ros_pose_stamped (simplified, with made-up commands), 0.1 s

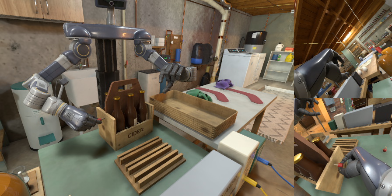R 456 -238 134, -20 78 -60, 98 20 -6, 3, tips 15 34 124, 16 58 125, 7 45 63, -11 43 56, -22 42 51. L 640 -36 317, 40 -77 -49, -10 49 -86, 20, tips 15 -23 125, 15 -72 125, 6 -44 74, -10 -40 66, -21 -39 59. Base. Camera 1034 -359 463, -78 51 -36, 53 85 3
right_pose: {position: {x: 0.4561, y: -0.2381, z: 0.1340}, orientation: {x: -0.576, y: -0.683, z: -0.262, w: 0.366}}
right_gripper: {position: 0.0029}
right_thumb: {thumb_x: 0.0153, thumb_y: 0.0336, thumb_z: 0.1240}
right_index: {index_x: 0.0164, index_y: 0.0582, index_z: 0.1254}
right_middle: {middle_x: 0.0066, middle_y: 0.0448, middle_z: 0.0631}
right_ring: {ring_x: -0.0105, ring_y: 0.0432, ring_z: 0.0558}
right_little: {little_x: -0.0218, little_y: 0.0417, little_z: 0.0512}
left_pose: {position: {x: 0.6402, y: -0.0360, z: 0.3172}, orientation: {x: -0.145, y: 0.850, z: -0.482, w: 0.156}}
left_gripper: {position: 0.0200}
left_thumb: {thumb_x: 0.0150, thumb_y: -0.0227, thumb_z: 0.1247}
left_index: {index_x: 0.0153, index_y: -0.0716, index_z: 0.1252}
left_middle: {middle_x: 0.0064, middle_y: -0.0436, middle_z: 0.0744}
left_ring: {ring_x: -0.0097, ring_y: -0.0403, ring_z: 0.0658}
left_little: {little_x: -0.0211, little_y: -0.0389, little_z: 0.0594}
base: {forward: 0.0000, left: 0.0000, turn_left: 0.000}

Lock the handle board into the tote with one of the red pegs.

right_pose: {position: {x: 0.4554, y: -0.2364, z: 0.1343}, orientation: {x: -0.576, y: -0.682, z: -0.262, w: 0.366}}
right_gripper: {position: 0.0000}
right_thumb: {thumb_x: 0.0188, thumb_y: 0.0601, thumb_z: 0.1130}
right_index: {index_x: 0.0211, index_y: 0.0317, index_z: 0.1123}
right_middle: {middle_x: 0.0066, middle_y: 0.0448, middle_z: 0.0630}
right_ring: {ring_x: -0.0107, ring_y: 0.0430, ring_z: 0.0556}
right_little: {little_x: -0.0209, little_y: 0.0411, little_z: 0.0515}
left_pose: {position: {x: 0.6403, y: -0.0359, z: 0.3171}, orientation: {x: -0.146, y: 0.850, z: -0.482, w: 0.155}}
left_gripper: {position: 0.0195}
left_thumb: {thumb_x: 0.0151, thumb_y: -0.0227, thumb_z: 0.1247}
left_index: {index_x: 0.0144, index_y: -0.0717, index_z: 0.1250}
left_middle: {middle_x: 0.0064, middle_y: -0.0438, middle_z: 0.0745}
left_ring: {ring_x: -0.0098, ring_y: -0.0403, ring_z: 0.0653}
left_little: {little_x: -0.0208, little_y: -0.0389, little_z: 0.0594}
